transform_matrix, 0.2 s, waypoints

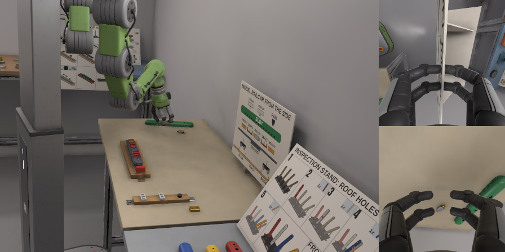R 441 88 56, 25 0 -97, 3 100 0, 29, tips 18 -22 131, 18 22 131, -18 23 131, -18 -23 131. L 176 623 329, 8 33 -94, 21 92 34, 0, tips 19 6 130, 18 -8 129, -18 -8 129, -18 6 130. Base. Camera -419 -1501 681, 50 80 -33, 86 -50 9
right matrix: -0.967 0.028 0.253 0.441 0.028 1.000 -0.005 0.088 -0.253 0.002 -0.967 0.056; gripper: 0.029; thumb: 0.018 -0.022 0.131; index: 0.018 0.022 0.131; middle: -0.018 0.023 0.131; ring: -0.018 -0.023 0.131
left matrix: -0.974 0.211 0.077 0.176 0.225 0.917 0.331 0.623 -0.001 0.339 -0.941 0.329; gripper: 0.000; thumb: 0.019 0.006 0.130; index: 0.018 -0.008 0.129; middle: -0.018 -0.008 0.129; ring: -0.018 0.006 0.130
base: 0.000 0.000 0.000

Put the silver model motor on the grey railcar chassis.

right matrix: -0.923 0.294 0.247 0.475 0.284 0.956 -0.077 0.079 -0.259 -0.001 -0.966 0.052; index: 0.018 0.023 0.131
left matrix: -0.974 0.210 0.080 0.176 0.225 0.915 0.335 0.623 -0.003 0.345 -0.939 0.330; thumb: 0.019 -0.010 0.119; index: 0.017 0.020 0.100; middle: -0.018 0.019 0.102; ring: -0.018 -0.019 0.109
